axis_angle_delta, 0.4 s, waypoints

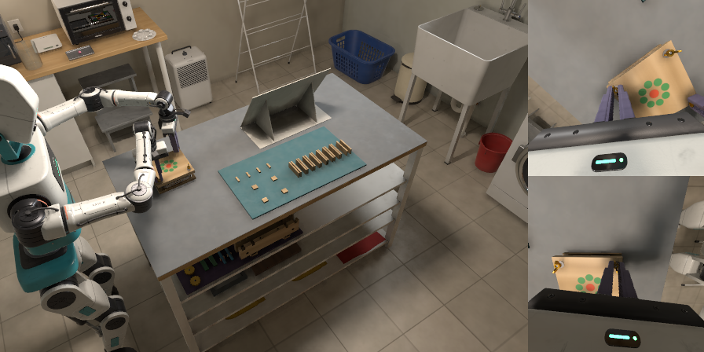R 460 48 938, 0 0 -100, -100 9 0, 11. L 590 190 937, 0 0 -100, -43 -90 0, 11. Base. Camera 331 -1210 2132, 31 63 -72, 88 -47 -4

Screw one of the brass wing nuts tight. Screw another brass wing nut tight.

right position: 0.2 -0.1 0.0; rotation: -0.25 -0.97 0.01 0.1; gripper: 4.2
left position: -0.1 -0.2 0.0; rotation: 0.40 0.65 0.64 0.6; gripper: 4.2
